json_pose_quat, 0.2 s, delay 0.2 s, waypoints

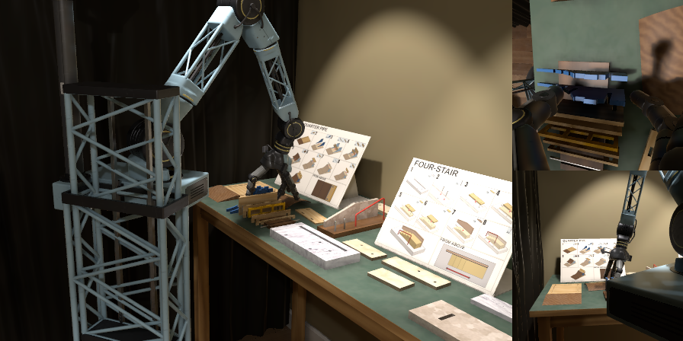R 519 -172 915, -2 34 -94, 77 -59 -23, 98, tips 0 -62 176, 30 125 157, 0 59 178, -30 125 157. Camera -1328 -897 1505, 90 37 -25, 38 -92 1
{"arm": {"position": [0.519, -0.172, 0.915], "rotation": [0.160, -0.891, -0.421, -0.065], "gripper": 0.098, "thumb": [0.000, -0.062, 0.176], "index": [0.030, 0.125, 0.157], "middle": [0.000, 0.059, 0.178], "ring": [-0.030, 0.125, 0.157]}}

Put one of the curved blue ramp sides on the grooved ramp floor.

{"arm": {"position": [0.519, -0.172, 0.913], "rotation": [0.162, -0.890, -0.421, -0.065]}}
